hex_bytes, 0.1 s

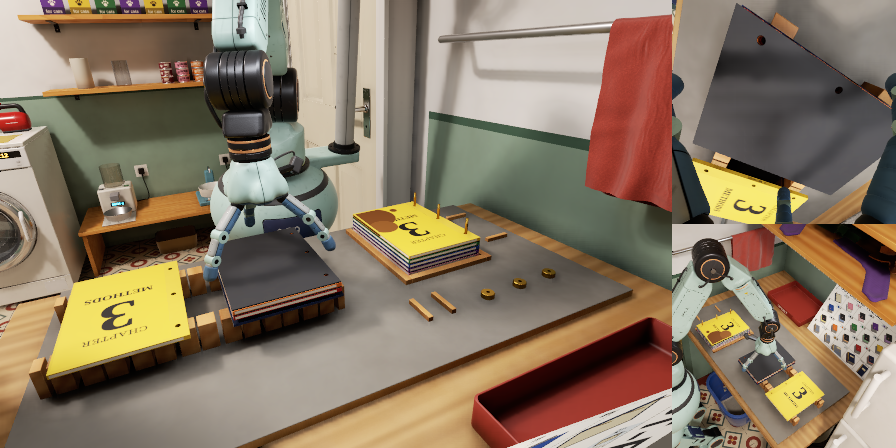R -123 280 551, 1 100 1, 40 0 -91, 142, tips 0 -102 133, 89 52 134, -88 51 134. Base. Camera 363, -2 40 92, 100 4 0

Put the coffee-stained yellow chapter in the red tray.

8AC7DD774800800800000800800800800800800800800800800800800
